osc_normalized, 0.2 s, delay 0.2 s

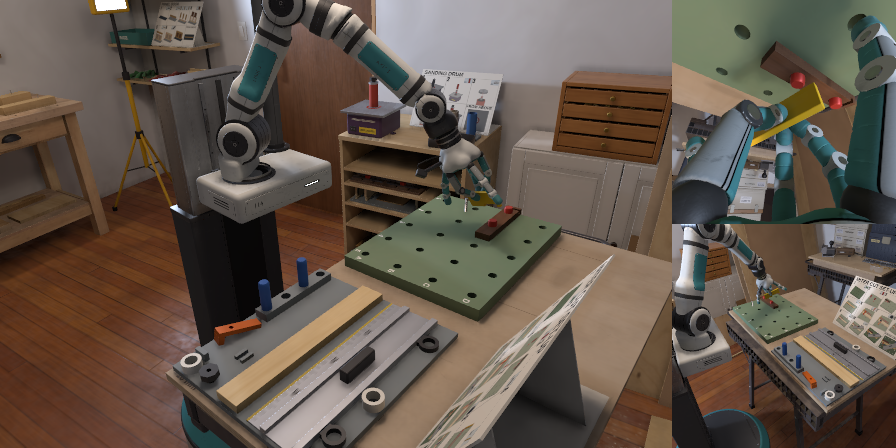R 566 335 1003, 42 27 -87, 12 93 34, 4, tips 0 -8 146, 89 -29 145, 6 9 146, -6 9 146, -96 -31 142. Base. Camera 1155 -700 1523, -65 60 -46, 70 72 -5

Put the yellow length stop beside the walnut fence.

[-0.016, 0.261, -0.005, -0.148, 0.186, 0.105, 0.82, 0.000, 0.000, 0.000, 0.000, 0.000, 0.000, 0.007, -0.008, 0.002, 0.000, 0.000, 0.000, 0.000, 0.000, 0.000, 0.000, 0.000, 0.000]
